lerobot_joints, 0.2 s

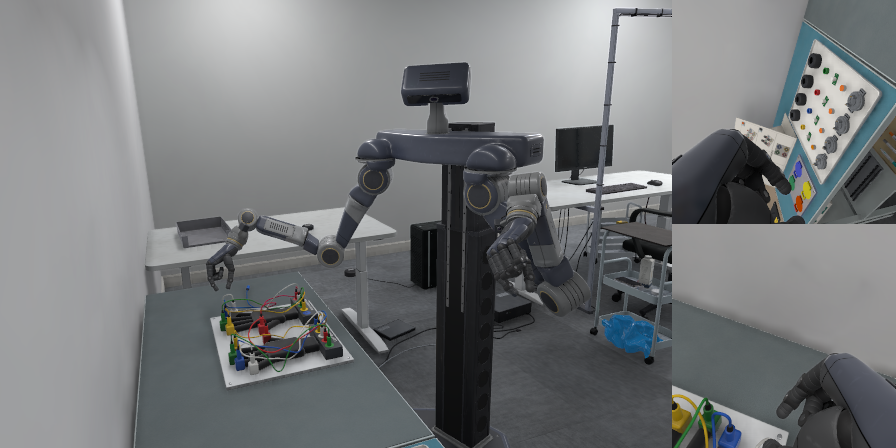R joints 51 36 -11 75 37 -79 -9, 531 -464 881, 14 37 -92, 93 -36 0, 11, tips 15 29 124, 15 65 125, 6 44 74, -10 40 66, -21 39 59. L joints 96 44 -39 136 51 -104 -41, 322 445 1075, 20 61 -77, -95 31 0, 11, tips 15 -28 124, 15 -66 126, 6 -43 74, -10 -40 66, -22 -39 60. Torso joints 580. Base. Camera 1159 917 1451, -61 -76 -25, -77 63 -4
{"right_j1.pos": 51.4, "right_j2.pos": 35.6, "right_j3.pos": -10.8, "right_j4.pos": 74.9, "right_j5.pos": 37.5, "right_j6.pos": -79.1, "right_j7.pos": -8.9, "right_grip.pos": 11, "right_thumb_x.pos": 15.4, "right_thumb_y.pos": 28.5, "right_thumb_z.pos": 124.0, "right_index_x.pos": 15.3, "right_index_y.pos": 65.3, "right_index_z.pos": 125.3, "right_middle_x.pos": 6.3, "right_middle_y.pos": 43.8, "right_middle_z.pos": 73.9, "right_ring_x.pos": -9.9, "right_ring_y.pos": 40.1, "right_ring_z.pos": 66.0, "right_little_x.pos": -21.1, "right_little_y.pos": 39.3, "right_little_z.pos": 59.1, "left_j1.pos": 95.8, "left_j2.pos": 43.7, "left_j3.pos": -38.7, "left_j4.pos": 136.1, "left_j5.pos": 51.0, "left_j6.pos": -103.8, "left_j7.pos": -40.8, "left_grip.pos": 12, "left_thumb_x.pos": 15.1, "left_thumb_y.pos": -28.2, "left_thumb_z.pos": 124.1, "left_index_x.pos": 15.1, "left_index_y.pos": -65.6, "left_index_z.pos": 125.7, "left_middle_x.pos": 6.4, "left_middle_y.pos": -43.2, "left_middle_z.pos": 74.1, "left_ring_x.pos": -10.1, "left_ring_y.pos": -40.3, "left_ring_z.pos": 66.2, "left_little_x.pos": -21.5, "left_little_y.pos": -39.4, "left_little_z.pos": 59.7, "t1.pos": 580.1, "forward.pos": 0.0, "left.pos": 0.0, "turn_left.pos": 0.0}

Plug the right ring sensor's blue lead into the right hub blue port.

{"right_j1.pos": 51.5, "right_j2.pos": 35.0, "right_j3.pos": -10.8, "right_j4.pos": 76.6, "right_j5.pos": 37.3, "right_j6.pos": -79.7, "right_j7.pos": -8.5, "right_grip.pos": 12, "right_thumb_x.pos": 15.4, "right_thumb_y.pos": 28.3, "right_thumb_z.pos": 124.0, "right_index_x.pos": 15.3, "right_index_y.pos": 65.4, "right_index_z.pos": 125.9, "right_middle_x.pos": 6.3, "right_middle_y.pos": 43.9, "right_middle_z.pos": 74.1, "right_ring_x.pos": -9.9, "right_ring_y.pos": 40.2, "right_ring_z.pos": 66.5, "right_little_x.pos": -21.5, "right_little_y.pos": 39.5, "right_little_z.pos": 58.7, "left_j1.pos": 97.0, "left_j2.pos": 43.1, "left_j3.pos": -38.1, "left_j4.pos": 135.8, "left_j5.pos": 52.0, "left_j6.pos": -103.5, "left_j7.pos": -42.1, "left_grip.pos": 12, "left_thumb_x.pos": 15.1, "left_thumb_y.pos": -28.8, "left_thumb_z.pos": 124.3, "left_index_x.pos": 14.6, "left_index_y.pos": -65.7, "left_index_z.pos": 125.7, "left_middle_x.pos": 6.3, "left_middle_y.pos": -43.3, "left_middle_z.pos": 74.3, "left_ring_x.pos": -10.1, "left_ring_y.pos": -40.4, "left_ring_z.pos": 66.5, "left_little_x.pos": -21.0, "left_little_y.pos": -39.5, "left_little_z.pos": 59.1, "t1.pos": 580.1, "forward.pos": -15.1, "left.pos": 20.1, "turn_left.pos": 0.0}
